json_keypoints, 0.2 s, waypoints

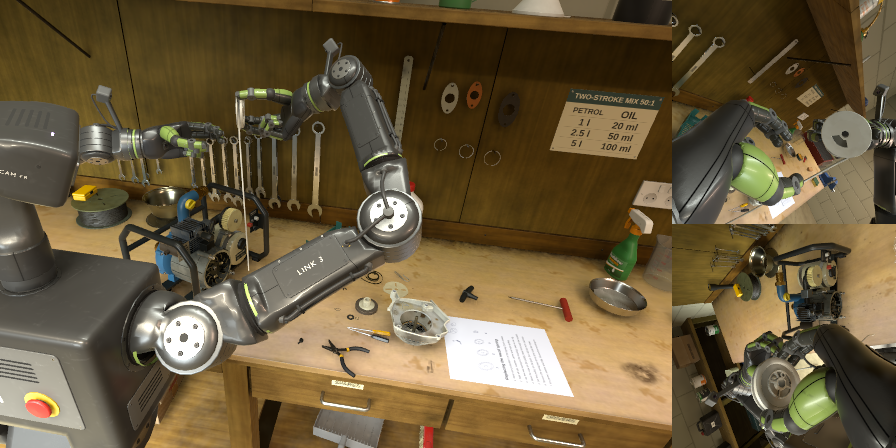R 419 -169 549, -25 97 -1, 55 13 -83, 61, tips 15 6 124, 24 82 125, 6 83 125, -10 43 56, -22 41 51. L 417 -92 481, -23 -97 0, -97 23 -1, 41, tips 15 -19 124, 24 -75 125, 7 -75 125, -10 -40 66, -21 -39 60. Camera -355 -447 770, 86 9 -50, 14 -99 7
{"right": {"points": [449.3, -285.6, 550.6, 397.2, -174.8, 582.8, 441.4, -164.1, 515.8], "thumb": [14.6, 6.2, 124.2], "index": [24.0, 81.9, 125.3], "middle": [5.9, 82.6, 125.2], "ring": [-10.0, 43.2, 55.7], "little": [-22.0, 41.4, 50.8]}, "left": {"points": [444.9, 24.5, 480.6, 387.2, -85.0, 480.4, 446.3, -99.3, 480.8], "thumb": [15.1, -19.1, 124.0], "index": [23.7, -74.7, 125.2], "middle": [6.7, -75.1, 124.8], "ring": [-10.0, -39.9, 66.0], "little": [-21.4, -39.2, 59.9]}}

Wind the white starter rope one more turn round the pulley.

{"right": {"points": [449.2, -285.5, 550.9, 401.0, -173.7, 577.2, 437.4, -164.9, 522.1], "thumb": [15.7, 28.1, 122.1], "index": [22.8, 72.7, 124.5], "middle": [5.9, 71.8, 123.2], "ring": [-10.3, 42.6, 56.0], "little": [-21.7, 41.4, 50.8]}, "left": {"points": [444.7, 24.6, 480.6, 387.1, -85.0, 480.4, 446.6, -99.2, 480.8], "thumb": [15.2, -18.7, 124.0], "index": [23.7, -75.2, 124.9], "middle": [6.8, -75.3, 124.9], "ring": [-10.0, -40.0, 65.4], "little": [-21.1, -39.2, 60.0]}}
